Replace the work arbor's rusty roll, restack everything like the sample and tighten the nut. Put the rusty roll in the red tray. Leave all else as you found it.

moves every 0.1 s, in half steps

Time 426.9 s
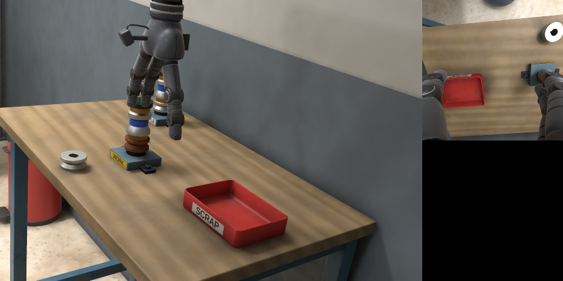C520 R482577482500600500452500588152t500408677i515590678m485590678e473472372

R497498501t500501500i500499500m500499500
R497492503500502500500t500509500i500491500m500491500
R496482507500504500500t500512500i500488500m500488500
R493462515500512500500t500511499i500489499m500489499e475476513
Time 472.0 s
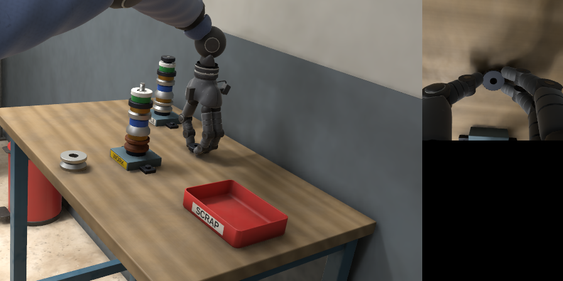C520 R504620558500600500562500422029t500473676i515524677m485525677e462512453

R498502499
R498496499
Rt500514496i500489496
hold
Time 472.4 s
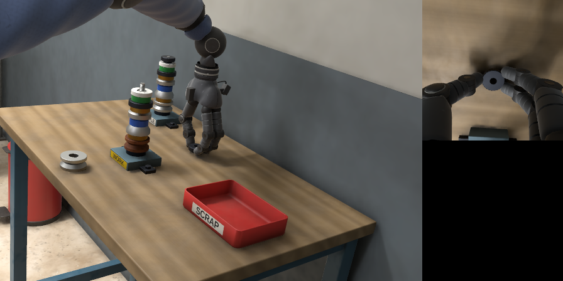C520 R505620558500600500562500422029t500473676i515524677m485525677e462513453

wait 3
Rt500510497i500493498m500492498
Rt500503499i500498499m500498499
R498496499t500499500i500501500m500501500
R498492499t500498500i500502500m500502500
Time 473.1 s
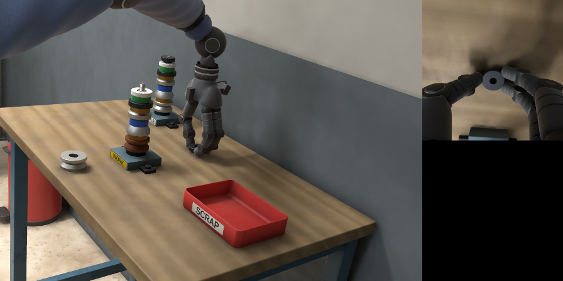C520 R505620558500600500562500422031t500472676i515525677m485526677e462512453

R496484499t500497500i500503500m500503500
R496474499t500496500i500504500m500504500
R490462493t500487500i500514501m500513500
R480456485t500483500i500519501m500517500
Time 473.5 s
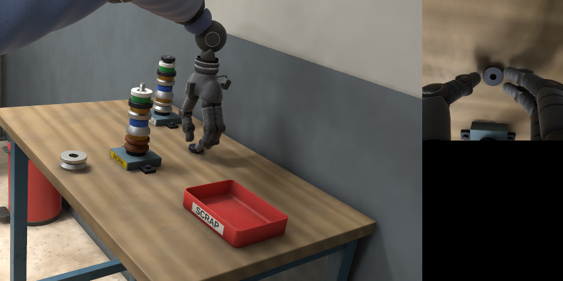C520 R504615557500600500562500422043t500466677i515530677m485532678e461509452

R461454471m500515500
R446456460
R432456449
R429456446
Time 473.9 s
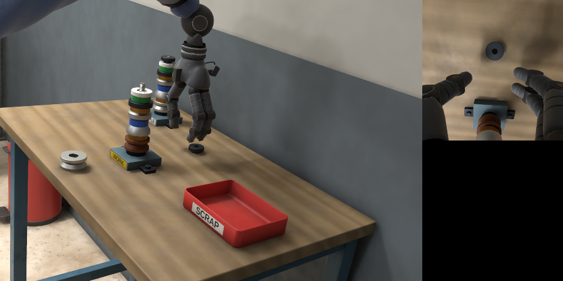C520 R494606549501600500562500422071t500452676i515545678m485546678e464498441

R432464449
R439476455
R446486460
R449494461
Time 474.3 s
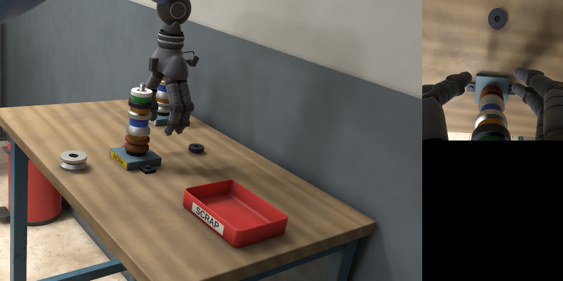C520 R481601539501600500562500422071t500452676i515546678m485546678e467491430

R451496462
R451498463
R455498469
R464502476
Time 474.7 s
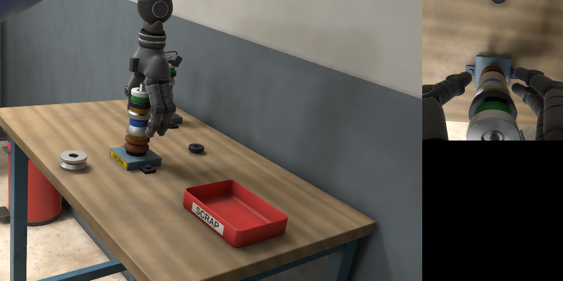C520 R472601532501600500562500422071t500452676i515546678m485546678e470488422

R479508487
R491514495
R498514499
R498510499
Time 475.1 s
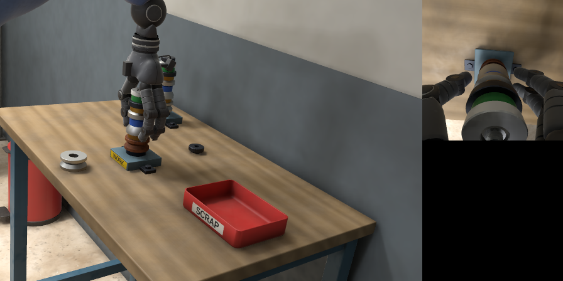C520 R469603530500600500562500422071t500452676i515546678m485546678e471489421

R497504501
hold
hold
hold
R496500501t500508500i500492500m500492500
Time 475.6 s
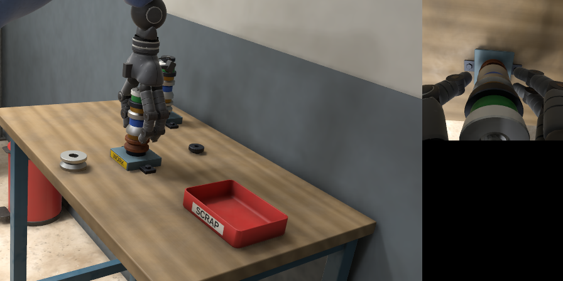C520 R469604530500600500562500422071t500452676i515546678m485546678e471490421

Rt500512500i500488500m500488500
R496500501t500512500i500488500m500488500
Rt500512500i500488500m500488500
Rt500503500i500498500m500498500
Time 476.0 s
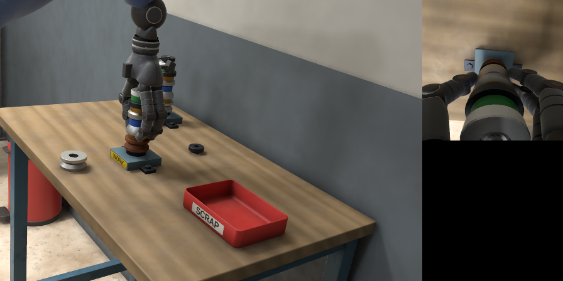C520 R469604530500600500562500422048t500464677i515534678m485535678e472490421

Rt500509498i500494499m500494499
Rt500516495i500488497m500489497
Rt500520494i500485496m500485496
hold
R496496501t500521494i500483496m500483496
R496494501
R496488501
R496482501
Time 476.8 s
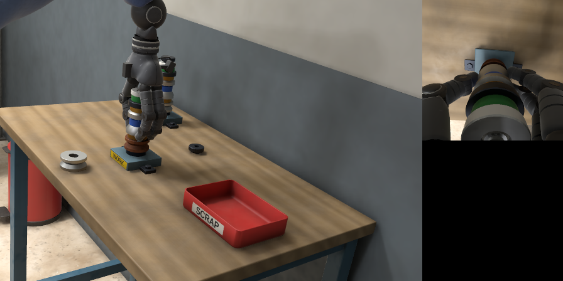C520 R469604530500600500562500422045t500466677i515533678m485534678e471490421

R497480501
R497480501
hold
hold
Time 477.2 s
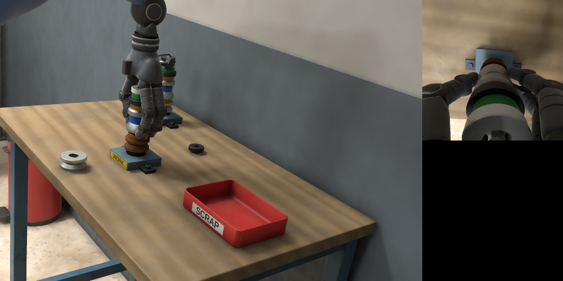C520 R469602530500600500562500422045t500466677i515534678m485534678e471489421

R497482501
hold
hold
hold
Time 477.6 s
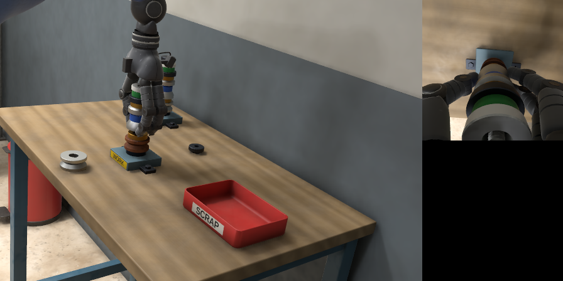C520 R469601530500600500562500422045t500466677i515534678m485534678e470488421

hold
hold
hold
R496486499
R496480499
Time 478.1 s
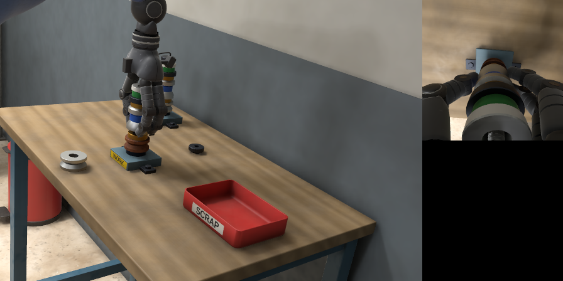C520 R469601530500600500562500422045t500466677i515533678m485534678e470488421

R498468499
R497458501
R497448501
R498442499
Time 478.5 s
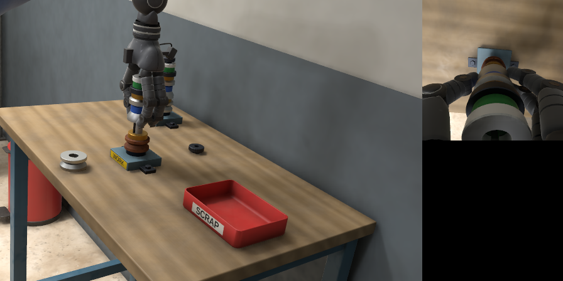C520 R469595530500600500562500422045t500466677i515533678m485534678e468485420

R498440499
R498440499
R497444501
R498450499e472472502
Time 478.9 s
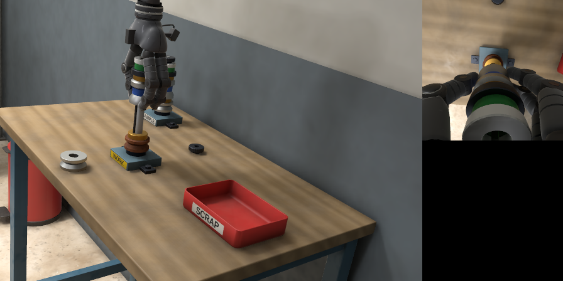C520 R469584530500600500562500422045t500466677i515533678m485534678e465479419

R498464499e470470503
R498470499e474476504
R498474499e482486505
R498476499e488492505
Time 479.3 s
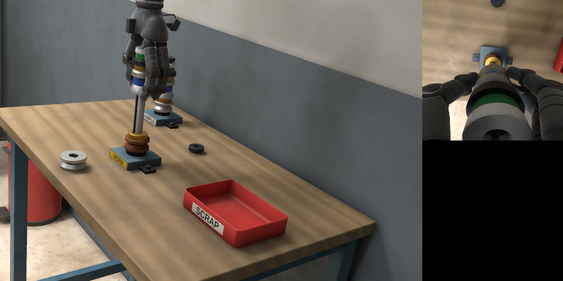C520 R469579530500600500562500422045t500466677i515533678m485533678e460474418

R498476499e492494504
R497476501e492494504
R497472501e488492505
R496468501e486490504
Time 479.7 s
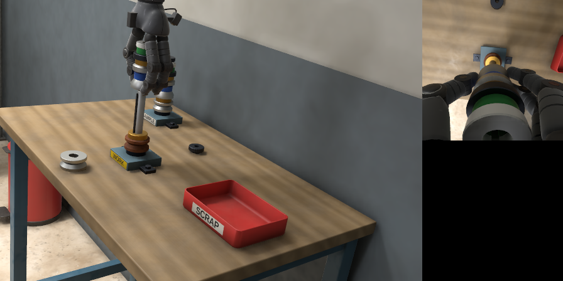C520 R469576530500600500562500422045t500466677i515533678m485534678e458473418

R497460501e484488505
R499458502e481488507
R505464506e482492511
R509474511e486498519
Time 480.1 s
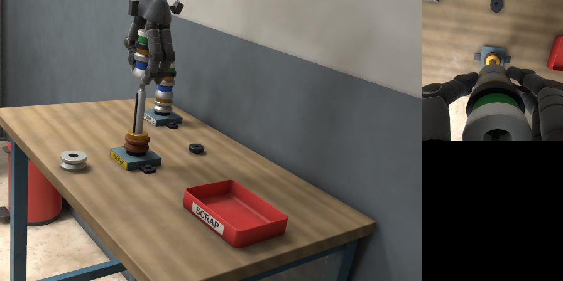C520 R470570530500600500562500422045t500466677i515533678m485534678e455470418

R517486518e490504526
R524494522e490512531
R533500527e490518539
R540504534e490522545
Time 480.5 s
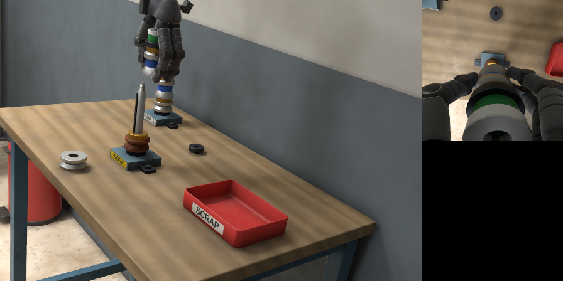C520 R476570535500600500562500422045t500466677i515533678m485534678e453472423

R543510537e492528552
R545518537e495536555
R547528538e497542556
R545534537e500544554
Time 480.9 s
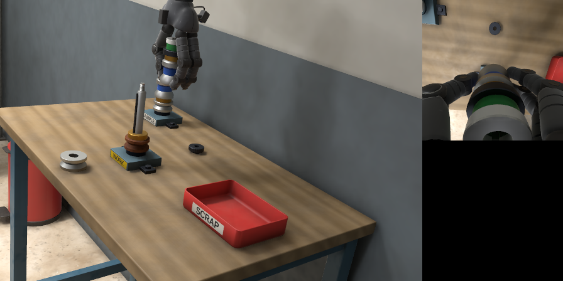C520 R486576543500600500562500422045t500466677i515533678m485534678e453478434

R544536535e505552552
R542540534
R540542534
R538542531
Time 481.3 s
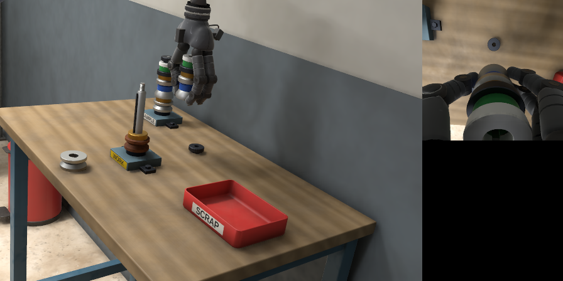C520 R495586550499600500562500422045t500466677i515533678m485534678e453489444

R533538527
R528534524
R524526518
R519518514
